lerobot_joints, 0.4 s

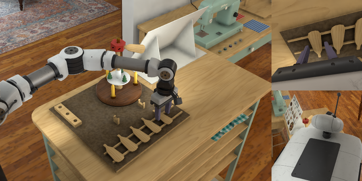R joints -47 91 89 71 89 91 31, 853 128 40, 0 0 -100, -81 -59 1, 49. Torso joints 650. Base. Camera 594 -786 947, 12 76 -64, 99 -14 2
{"j1.pos": -47.3, "j2.pos": 90.8, "j3.pos": 89.2, "j4.pos": 70.8, "j5.pos": 89.2, "j6.pos": 91.1, "j7.pos": 30.6, "grip.pos": 44, "t1.pos": 650.3, "forward.pos": 0.0, "left.pos": 0.0, "turn_left.pos": 0.0}

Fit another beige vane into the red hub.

{"j1.pos": -47.3, "j2.pos": 90.4, "j3.pos": 89.6, "j4.pos": 70.9, "j5.pos": 89.5, "j6.pos": 90.5, "j7.pos": 30.4, "grip.pos": 44, "t1.pos": 650.3, "forward.pos": 0.0, "left.pos": 0.1, "turn_left.pos": 0.0}
